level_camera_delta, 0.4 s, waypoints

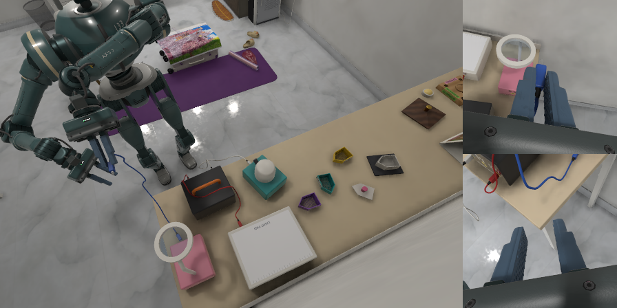R -483 757 361, 68 71 -18, -25 0 -97, 30. L -332 492 280, 34 54 -77, -92 3 -39, 11. Base. Camera 962, -5 86 51, 100 6 0

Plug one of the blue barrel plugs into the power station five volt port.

R500500500 L500500500500500500489 B500500500
